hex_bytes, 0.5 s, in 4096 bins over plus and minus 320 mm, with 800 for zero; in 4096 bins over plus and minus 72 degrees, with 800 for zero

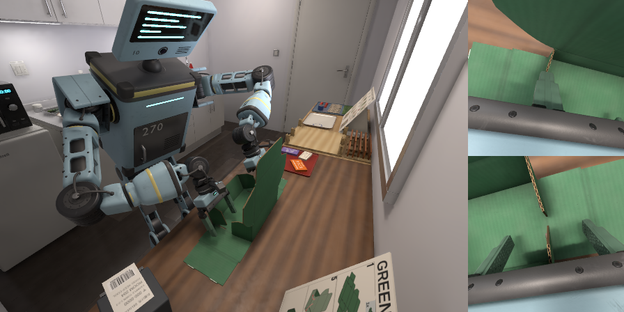R -32 543 515, 42 87 -25, -52 0 -86, 110. L 132 502 687, 45 86 -24, -48 1 -88, 0. Base. Camera 586, 0 49 87, 100 0 0

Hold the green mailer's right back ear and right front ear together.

8768008A58007D8802000800800800800800800FFF800800800
